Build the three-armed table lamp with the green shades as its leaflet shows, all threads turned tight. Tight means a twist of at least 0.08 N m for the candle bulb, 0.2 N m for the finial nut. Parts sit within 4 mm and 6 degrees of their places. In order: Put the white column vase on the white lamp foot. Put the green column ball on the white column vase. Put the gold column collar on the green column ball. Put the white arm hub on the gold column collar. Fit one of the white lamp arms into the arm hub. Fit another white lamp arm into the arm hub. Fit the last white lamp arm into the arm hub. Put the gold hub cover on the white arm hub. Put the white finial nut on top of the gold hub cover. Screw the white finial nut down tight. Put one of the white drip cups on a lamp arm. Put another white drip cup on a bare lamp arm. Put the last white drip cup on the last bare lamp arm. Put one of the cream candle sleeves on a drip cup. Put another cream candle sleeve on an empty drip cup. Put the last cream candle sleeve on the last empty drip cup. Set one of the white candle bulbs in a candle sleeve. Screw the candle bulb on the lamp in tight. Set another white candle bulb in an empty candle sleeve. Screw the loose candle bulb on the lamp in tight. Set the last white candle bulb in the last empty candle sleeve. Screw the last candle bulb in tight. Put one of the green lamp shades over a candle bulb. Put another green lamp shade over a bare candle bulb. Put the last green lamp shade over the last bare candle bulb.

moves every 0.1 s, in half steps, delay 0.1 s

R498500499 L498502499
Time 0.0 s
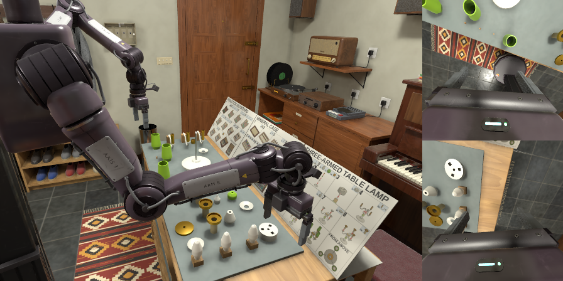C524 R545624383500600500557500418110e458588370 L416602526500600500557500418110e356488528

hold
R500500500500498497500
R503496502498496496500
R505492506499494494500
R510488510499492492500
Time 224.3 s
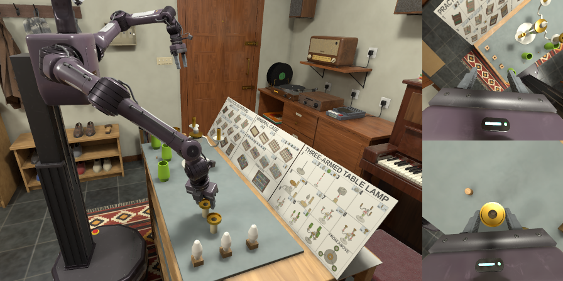C524 R492659454514594531590501457054e421546431 L454555638519598492460500408070e366495649

R497464500501500498490
R498450503
R497438508500500500500e495458484
R495426519e494448485
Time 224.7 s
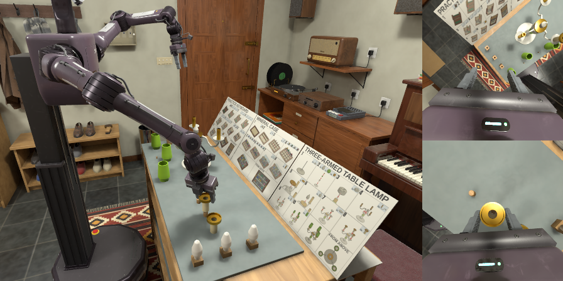C524 R492649455515594531590500457054e418539426 L454556638519598492461500408070e366495649

R493416535e492452484
R489418553500498500500
R488424564499496502500
R489430575499494502500
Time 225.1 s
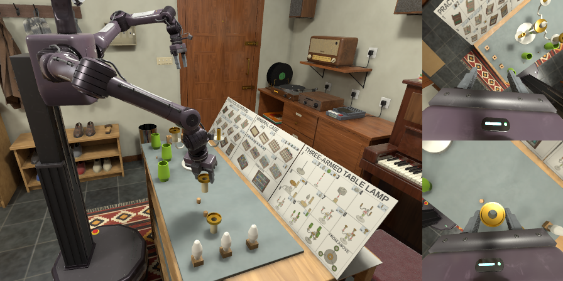C524 R490631465515594531591500458054e416530422 L454555638519598492461500408070e366495649

R487438581502494501500
R486446586502494501500
R487450589500494500500e522476524
R484454592500494500500e525474532
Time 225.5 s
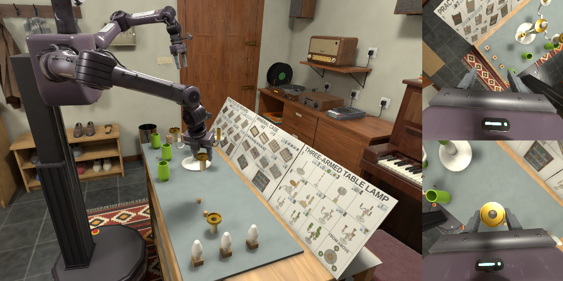C524 R488618484513594532593500462054e418525425 L454555638519598492460500408070e366495649

R483460593500494500500e529482538
R485464595500494500500e531484542
R486466596501494498500e532482547
R483468596500494500500
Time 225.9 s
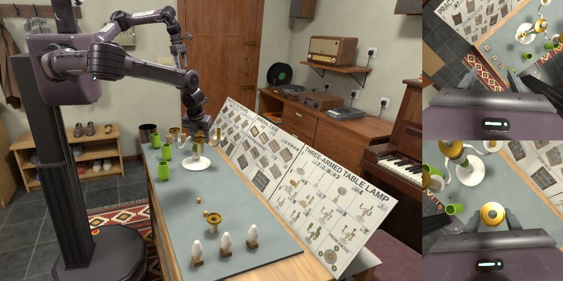C524 R484609505512594532594500466054e424521434 L454556638519598492461500408070e366495649

R483470596502494501500
R485472597503494500500
R483476596500494500500
R485478597500494500500e529486576
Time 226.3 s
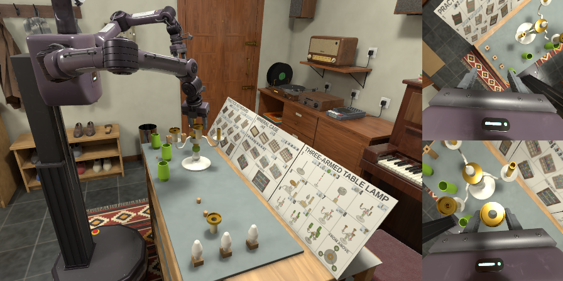C524 R481603527510594533596500471054e430519446 L454556638519598492461500408070e366495649

R484480599501494498500e525484578
R485480597501494498500
R483482596500494500500
R482486598500494500500
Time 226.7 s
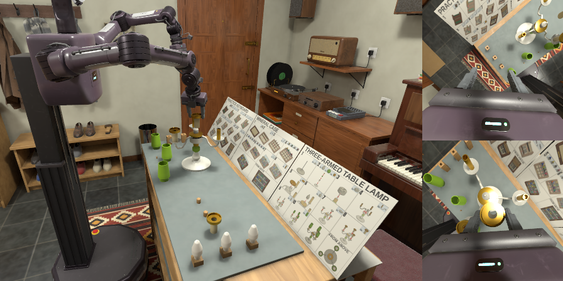C524 R478598549508594533597500475054e435517463 L454556638519598492461500408070e366495649

R484488599501494498500
R484488599501494498500e501492597
R483490596500494500500
R484494592501496498500
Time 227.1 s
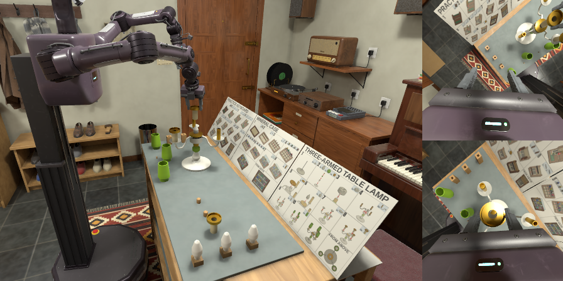C524 R475596572507594533598500480054e435516483 L454556638519598492461500408070e366495649

R485498587501496498500
R488506567
R491512544
R495520519
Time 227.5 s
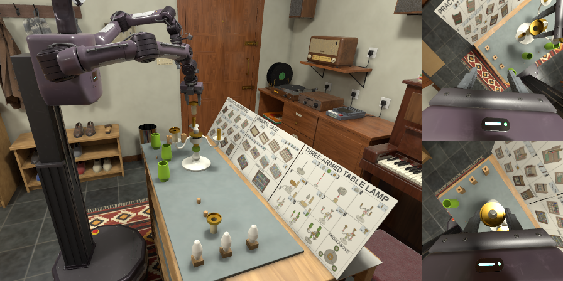C524 R473597588506594533598500482054e433518499 L454556638519598492461500408070e366495649

R496522502
R498514496
hold
hold
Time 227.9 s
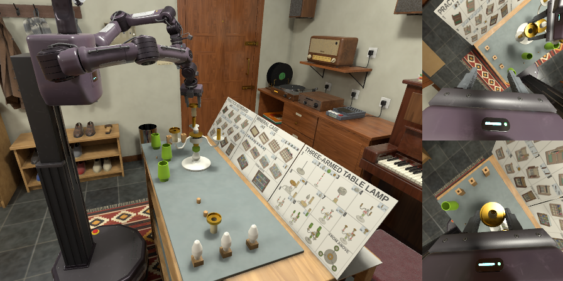C524 R473600589507594534598500482054e432520500 L454556638519598492460500408070e366495649

hold
hold
R496500495
R496500492
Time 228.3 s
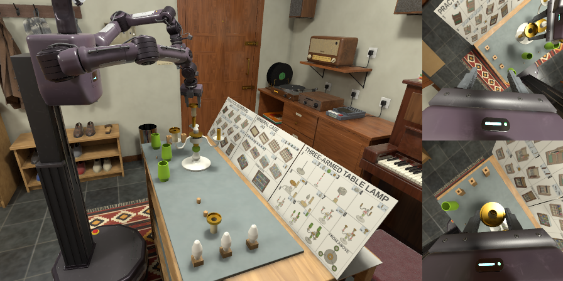C524 R473600589507594534598500482054e433520500 L454556638519598492461500408070e366495649

hold
hold
R498500496
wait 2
R498504496502500501500
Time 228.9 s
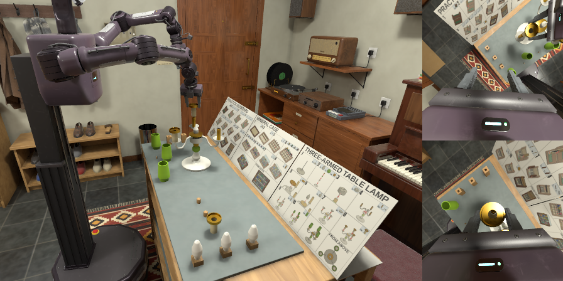C524 R473600589507594534598500482054e433520499 L454556638519598492460500408070e366495649

R498508496
R498510496502500501500
R498510496
R498508496
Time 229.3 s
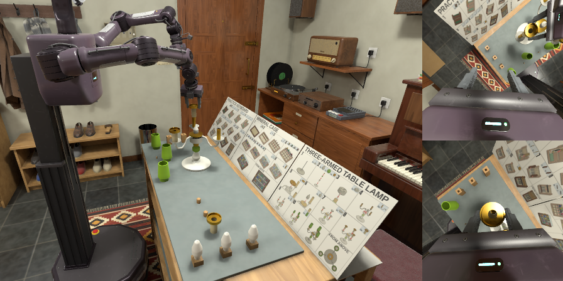C524 R473601588506594535598501482054e433522499 L454556638519598492461500408070e366495649

R497508498
R497510498
R498512496
hold
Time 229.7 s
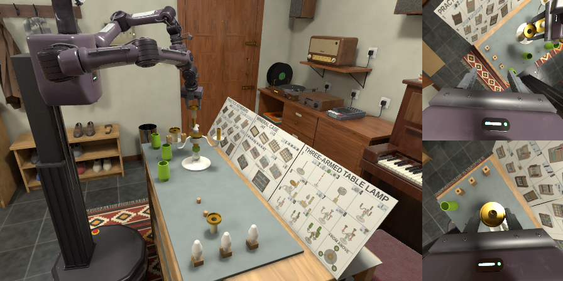C524 R473603589506594535598501482054e433523499 L454556638519598492460500408070e366495649

hold
hold
R495518496
R495538496
